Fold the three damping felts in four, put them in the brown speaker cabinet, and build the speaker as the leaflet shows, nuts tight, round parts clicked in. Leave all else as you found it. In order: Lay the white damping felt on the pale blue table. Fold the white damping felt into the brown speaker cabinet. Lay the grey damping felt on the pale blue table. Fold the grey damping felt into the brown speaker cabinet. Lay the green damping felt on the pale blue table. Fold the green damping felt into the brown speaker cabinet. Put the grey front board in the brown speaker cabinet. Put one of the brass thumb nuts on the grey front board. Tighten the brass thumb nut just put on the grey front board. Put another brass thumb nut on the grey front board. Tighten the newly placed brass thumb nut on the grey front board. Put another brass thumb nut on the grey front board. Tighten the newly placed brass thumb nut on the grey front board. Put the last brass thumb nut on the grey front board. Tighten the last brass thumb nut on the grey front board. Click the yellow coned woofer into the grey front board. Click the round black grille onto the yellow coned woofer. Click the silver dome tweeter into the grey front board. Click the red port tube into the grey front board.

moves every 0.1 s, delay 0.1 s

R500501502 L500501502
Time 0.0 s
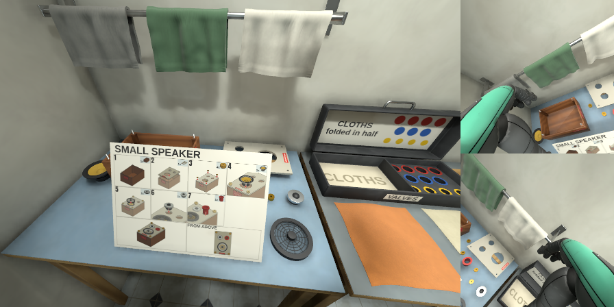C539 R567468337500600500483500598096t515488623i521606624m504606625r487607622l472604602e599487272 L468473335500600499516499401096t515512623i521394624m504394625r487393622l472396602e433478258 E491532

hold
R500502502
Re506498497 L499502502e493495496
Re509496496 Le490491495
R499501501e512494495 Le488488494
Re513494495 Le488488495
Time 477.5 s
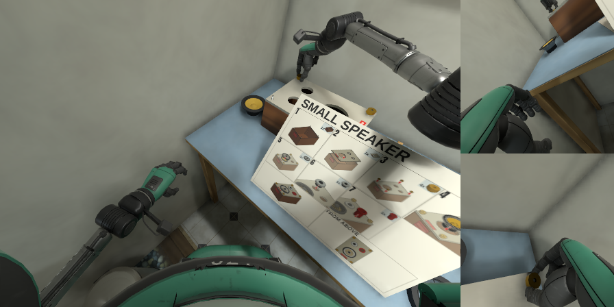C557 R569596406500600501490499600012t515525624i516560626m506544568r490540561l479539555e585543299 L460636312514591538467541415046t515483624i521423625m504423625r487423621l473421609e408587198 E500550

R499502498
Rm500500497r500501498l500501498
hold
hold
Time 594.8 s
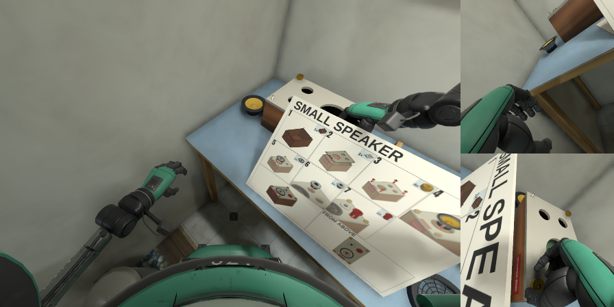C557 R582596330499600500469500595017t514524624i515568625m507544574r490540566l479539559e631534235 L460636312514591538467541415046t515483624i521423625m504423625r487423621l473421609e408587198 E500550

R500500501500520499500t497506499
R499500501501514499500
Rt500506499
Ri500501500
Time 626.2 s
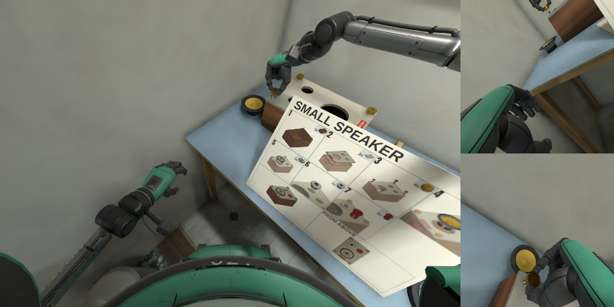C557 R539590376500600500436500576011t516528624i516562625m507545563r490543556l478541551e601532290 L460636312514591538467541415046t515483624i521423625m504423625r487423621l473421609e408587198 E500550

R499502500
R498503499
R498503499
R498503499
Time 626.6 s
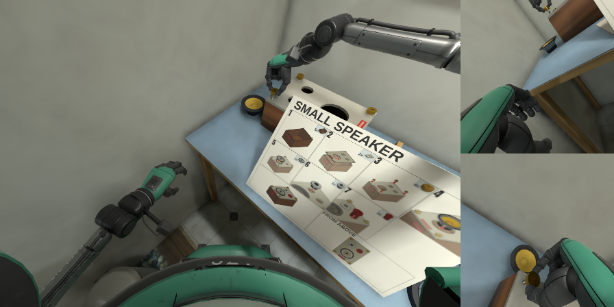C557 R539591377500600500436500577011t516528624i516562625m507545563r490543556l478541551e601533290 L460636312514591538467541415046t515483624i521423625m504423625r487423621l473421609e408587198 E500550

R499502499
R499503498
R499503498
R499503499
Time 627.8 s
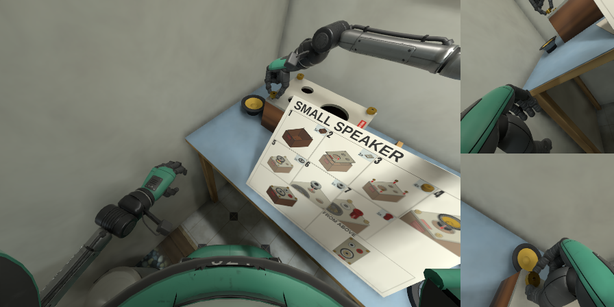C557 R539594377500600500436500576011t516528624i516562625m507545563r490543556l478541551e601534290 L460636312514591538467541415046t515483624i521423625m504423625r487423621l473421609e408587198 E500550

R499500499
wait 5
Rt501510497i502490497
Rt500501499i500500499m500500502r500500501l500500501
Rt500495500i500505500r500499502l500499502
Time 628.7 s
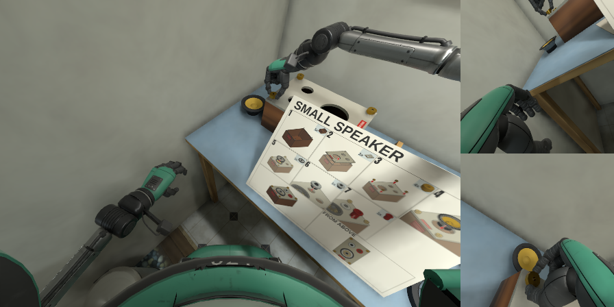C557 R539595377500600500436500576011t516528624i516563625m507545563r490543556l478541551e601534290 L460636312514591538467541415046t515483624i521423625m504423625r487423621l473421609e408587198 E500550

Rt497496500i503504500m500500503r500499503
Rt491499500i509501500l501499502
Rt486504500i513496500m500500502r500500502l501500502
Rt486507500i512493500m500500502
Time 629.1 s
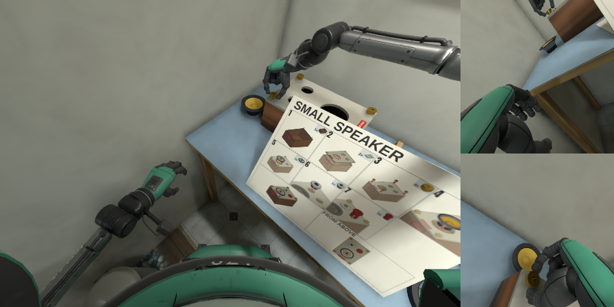C557 R539594377500600500436500577016t510524624i523566625m507545566r490542559l478540553e601534290 L460636312514591538467541415046t515483624i521423625m504423625r487423621l473421609e408587198 E500550

Rt493508500i506492500r500500501
Rt502510500i499491499r500500501l500500501
Rt508511499i494489497m500500501
Rt509510499i493489497r500500501
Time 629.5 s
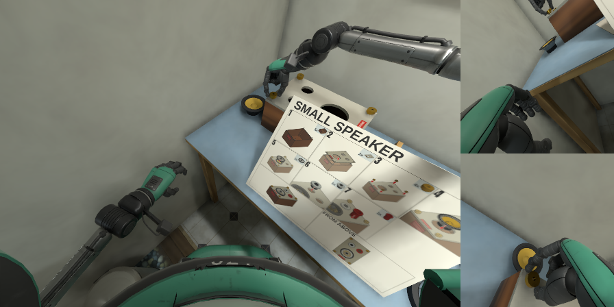C557 R539594377500600500436500577004t501533624i531558625m507545568r490542560l479540555e601534290 L460636312514591538467541415046t515483624i521423625m504423625r487423621l473421609e408587198 E500550

Rt510507499i494492497
Rt510506499
Rt511506498i494493496m500500501
Rt512507498i494493496
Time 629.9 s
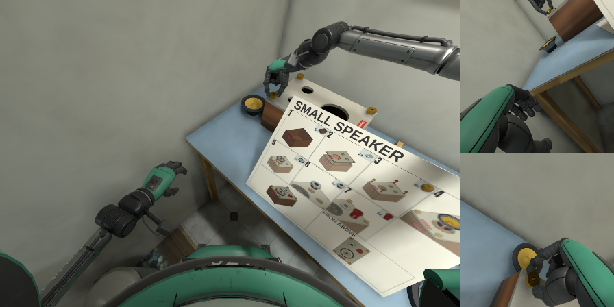C557 R539594377500600500436500576004t503533624i527558625m507545569r490542561l478540555e601534290 L460636312514591538467541415046t515483624i521423625m504423625r487423621l473421609e408587198 E500550

R499500498t512508497i493492496l501500501
Rt512509497i493491496r500500501
Rt512510497i494490497
hold
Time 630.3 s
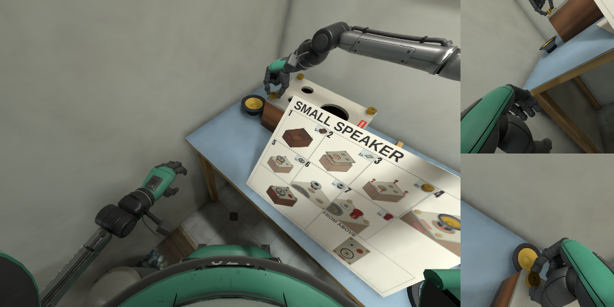C557 R539595377500600500436500576011t510528624i519563625m507545569r490542562l479540556e601534290 L460636312514591538467541415046t515483624i521423625m504423625r487423621l473421609e408587198 E500550

Rt508513497
Rt503498500i499501500
Rt502495500i499504500
Rt499496500i500503500
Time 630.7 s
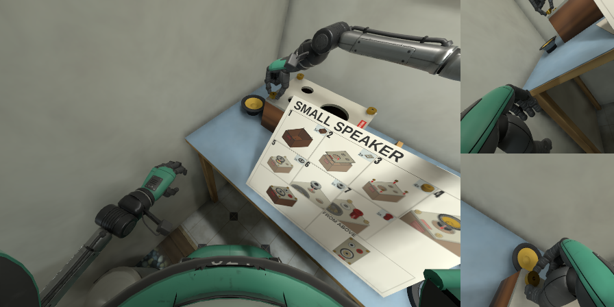C557 R539594377500600500436500576013t517527624i515565626m507545569r490542562l479540556e601534290 L460636312514591538467541415046t515483624i521423625m504423625r487423621l473421609e408587198 E500550

Rt493498500i506501500
Rt486503500i512498500
Rt485506499i515494499
Rt490508499i510493499
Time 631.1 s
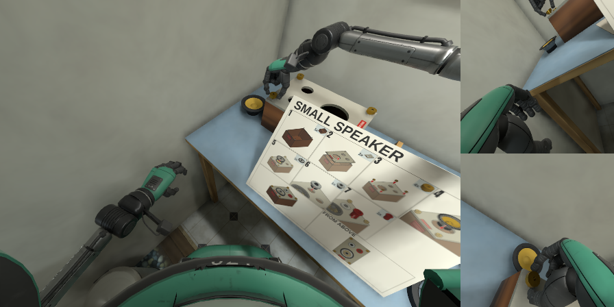C557 R539594377500600500436500576015t507525624i524565626m507545569r490542562l479540556e601534290 L460636312514591538467541415046t515483624i521423625m504423625r487423621l473421609e408587198 E500550

Rt498509500i502492499
Rt505510500i495490498
Rt508511499i493488497
Rt510507500i495492498
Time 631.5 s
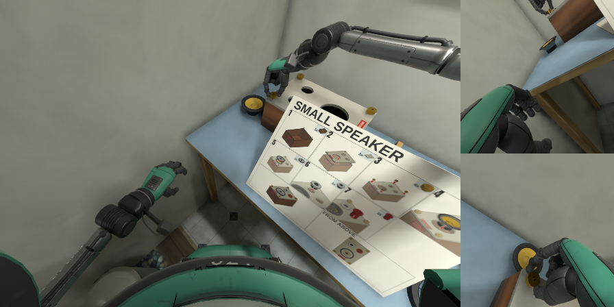C557 R539594377500600500436500576002t502534624i529557625m507545569r490542562l479540556e601534290 L460636312514591538467541415046t515483624i521423625m504423625r487423621l473421609e408587198 E500550

Rt510506499
Rt511506499i495493497
Rt511507498i494493496
Rt511507497i493493496
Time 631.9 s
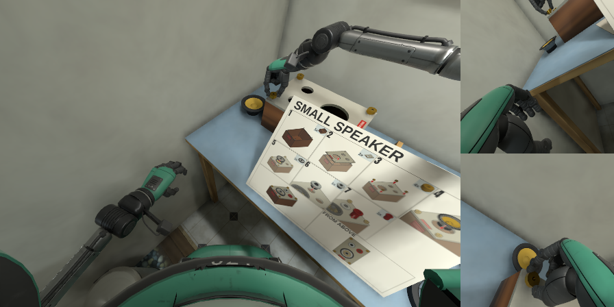C557 R539594377500600500436500576005t505532624i527558626m507545569r490542562l479540556e601534290 L460636312514591538467541415046t515483624i521423625m504423625r487423621l473421609e408587198 E500550

Rt511509497i493492496
Rt511510497i494491497
Rt510511497i496490497
hold
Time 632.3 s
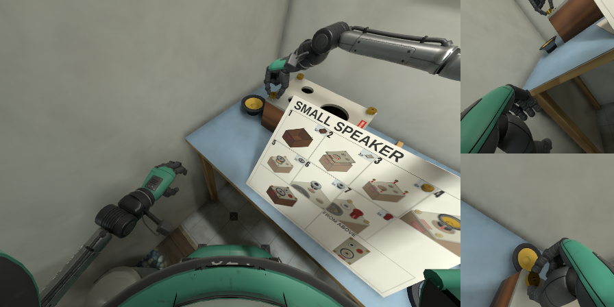C557 R539594377500600500436500576010t513529624i518562626m507545569r490542562l479540556e601534290 L460636312514591538467541415046t515483624i521423625m504423625r487423621l473421609e408587198 E500550

Rt503499500i498501500
Rt502495500i499504500
Rt501495499
Rt496497499i504503499
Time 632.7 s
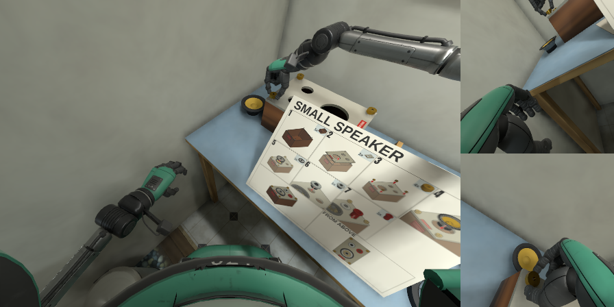C557 R539594377500600500436500576015t517526624i515565626m507545569r490542562l479540556e601534290 L460636312514591538467541415046t515483624i521423625m504423625r487423621l473421609e408587198 E500550

Rt489500500i510499500
Rt484505500i514495500
Rt486507500i512493500
Rt494509500i505492499
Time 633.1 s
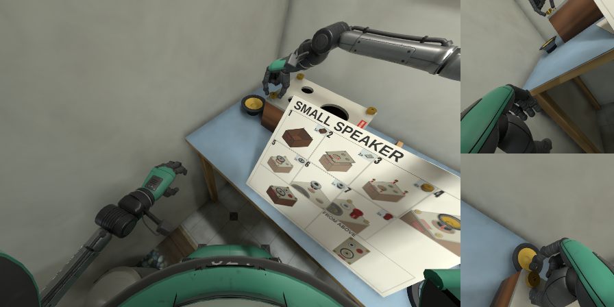C557 R539594377500600500436500576013t504527624i528564626m507545569r490542562l479540556e601534290 L460636312514591538467541415046t515483624i521423625m504423625r487423621l473421609e408587198 E500550

Rt504510499i498491498
Rt509512499i494489497
Rt510507500i494491498
Ri495492498
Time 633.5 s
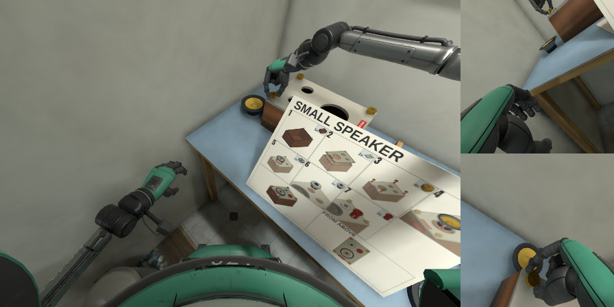C557 R539594377500600500436500577002t503534624i529557625m507545569r490542562l479540556e601534290 L460636312514591538467541415046t515483624i521423625m504423625r487423621l473421609e408587198 E500550

Rt510506499i495493497
Rt510506498i494493496
Rt511507497i493493496
Rt512508497i493492496
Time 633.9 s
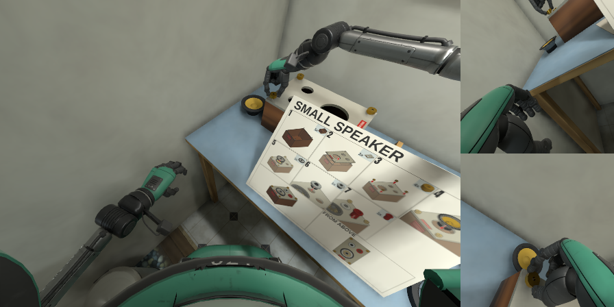C557 R539594377500600500436500576005t505532624i527558625m507545569r490542562l479540556e601534290 L460636312514591538467541415046t515483624i521423625m504423625r487423621l473421609e408587198 E500550

Rt512509497i494491497
Rt511510497i495490497
Rt509512497
Rt505500500i498500500
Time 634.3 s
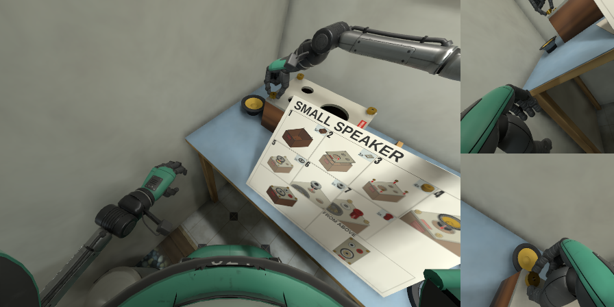C557 R539594377500600500436500576011t514528624i517563626m507545569r490542562l479540556e601534290 L460636312514591538467541415046t515483624i521423625m504423625r487423621l473421609e408587198 E500550

Rt503497500i499502500
Rt502496499i499504499
Rt498497499i501503499
Rt491499500i507501500
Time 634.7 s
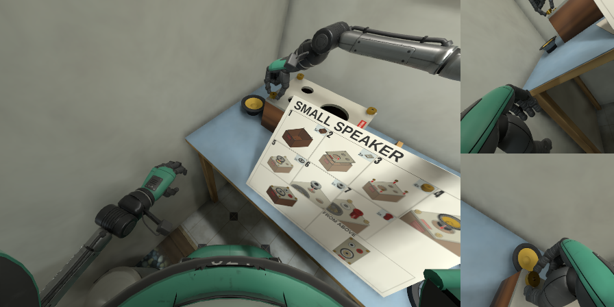C557 R539594377500600500436500576016t517525624i515566625m507545569r490542562l479540556e601534290 L460636312514591538467541415046t515483624i521423625m504423625r487423621l473421609e408587198 E500550

Rt486503500i513497500
Rt485507500i514493500
Rt491508500i508492500
Rt500509500i501491499
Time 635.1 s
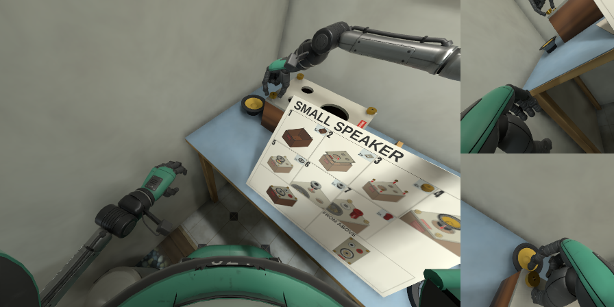C557 R539594377500600500436500576010t501528624i530562625m507545569r490542562l479540556e601534290 L460636312514591538467541415046t515483624i521423625m504423625r487423621l473421609e408587198 E500550

Rt507511499i495489497
Rt509511499i493489497
Rt509507499i494492497
Rt509506499
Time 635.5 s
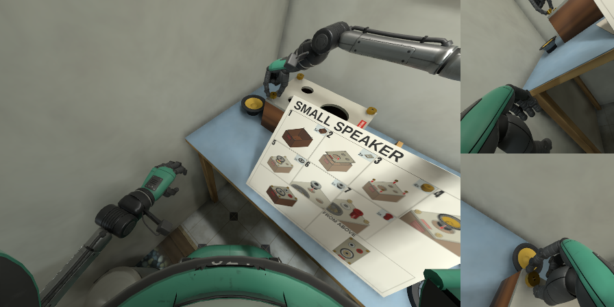C557 R539594377500600500436500577003t502534624i529557625m507545569r490542562l479540556e601534290 L460636312514591538467541415046t515483624i521423625m504423625r487423621l473421609e408587198 E500550

Rt510506499i494492497
Rt511507498
Rt512508497i493492496
R499501499t513509497i494492496
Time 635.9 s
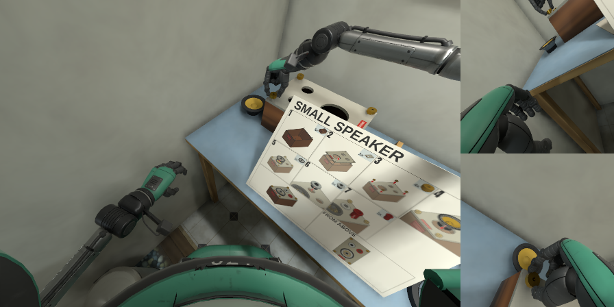C557 R539594377500600500436500576007t505531624i525560626m507545569r490542562l479540556e601534290 L460636312514591538467541415046t515483624i521423625m504423625r487423621l473421609e408587198 E500550

Rt513510497i494490496
Ri496489497
Rt509512497
Rt503499499i498501499
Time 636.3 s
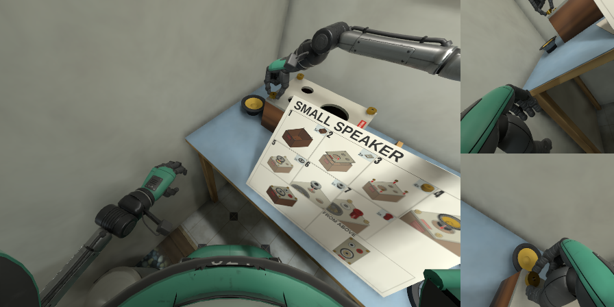C557 R539594377500600500436500576012t515528624i517563626m507545569r490542562l479540556e601534290 L460636312514591538467541415046t515483624i521423625m504423625r487423621l473421609e408587198 E500550

Rt502496499i499504499
Rt500496499
Rt495498500i505502500
Rt488502500i511499500
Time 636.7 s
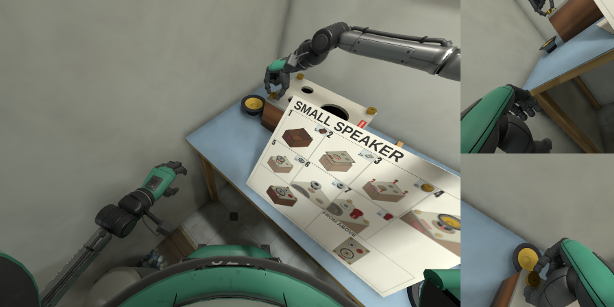C557 R539595377500600500436500576017t517524623i516566625m507545569r490542562l479540556e601534290 L460636312514591538467541415046t515483624i521423625m504423625r487423621l473421609e408587198 E500550

Rt484506500i514494500
Rt488508500i511492500
Rt496508500i504492499
Rt504510499i496490498
